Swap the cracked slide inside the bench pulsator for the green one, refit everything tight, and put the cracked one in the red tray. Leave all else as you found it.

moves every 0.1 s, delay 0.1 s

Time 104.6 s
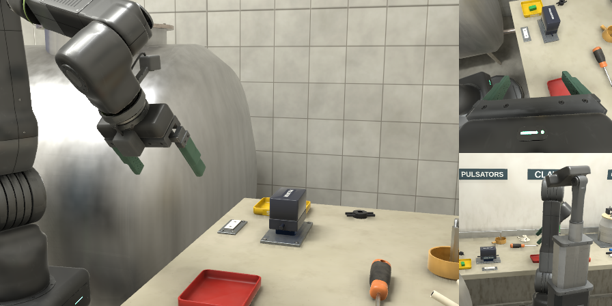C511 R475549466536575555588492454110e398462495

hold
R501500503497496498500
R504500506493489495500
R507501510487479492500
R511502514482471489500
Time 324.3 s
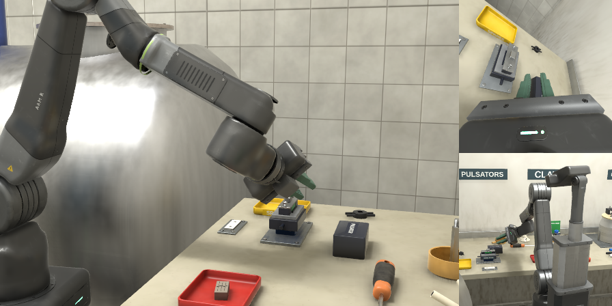C511 R537568502554550567568426501020e441474486

R510508483471472486500
R510509482472471487500
R510509481472470489500
R510509481472469491500
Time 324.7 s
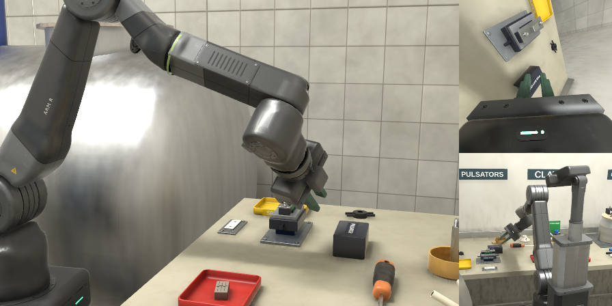C511 R541571495540567563543426551020e446477486

R511508481473468492500
R511508480473468493500
R511509479474467495500
R511508478474466497500
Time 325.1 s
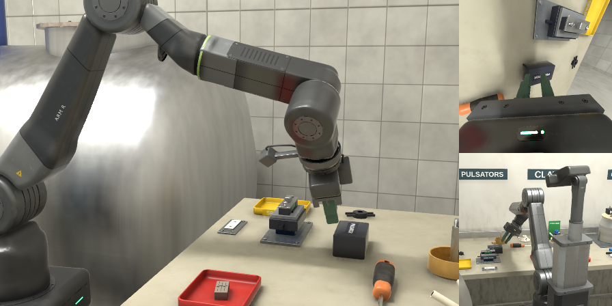C511 R546575486523586546500452588020e454482488

R511508477474466499500
R511507476474466501500
R512507475475466504500
R512507475475466507500
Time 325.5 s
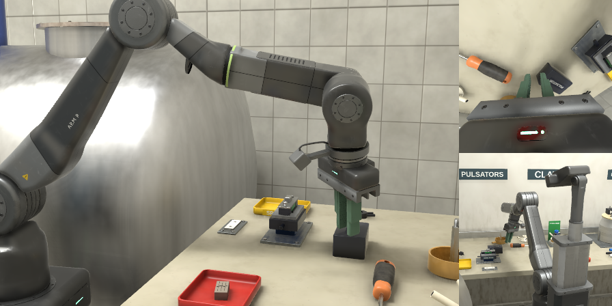C511 R552579475505599514447491584020e466491492

R512507474475467509500
R512506475476468512500
R512505475477471514500
R510504480481477512500
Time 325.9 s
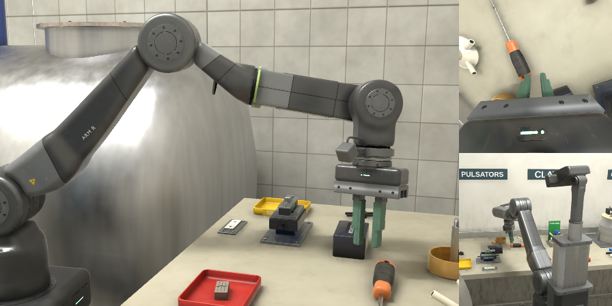C511 R557582465493598482416504554020e474500496

R507502486487485509500
R503500493493492505500
hold
hold
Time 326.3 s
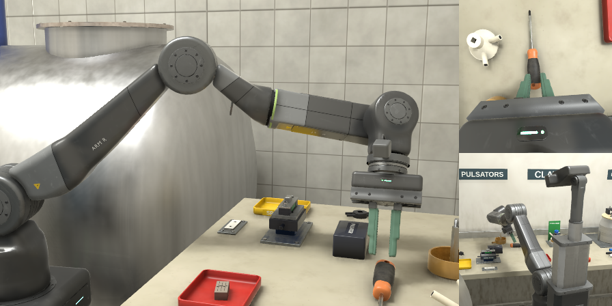C511 R561583459487591460405500530020e480508498

hold
hold
R500505499500501500535
R501511498
